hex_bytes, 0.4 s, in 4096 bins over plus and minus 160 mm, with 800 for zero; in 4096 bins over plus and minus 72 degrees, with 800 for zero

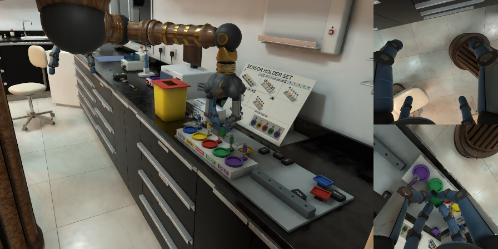R 134 352 847, 3 100 2, -50 0 87, 30, tips 0 -25 177, 20 -1 178, 0 25 178, -20 -1 178. L -486 242 1184, 0 100 0, 90 0 -45, 195, tips 0 110 179, 110 0 179, 0 -110 179, -110 0 179. Base. Camera 506, 1 39 92, 100 -4 0

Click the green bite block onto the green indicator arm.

7FF80081E800800800EB8800800800800800800800800800800800800800800800800800800000800800800800800800800800800800800800800800800
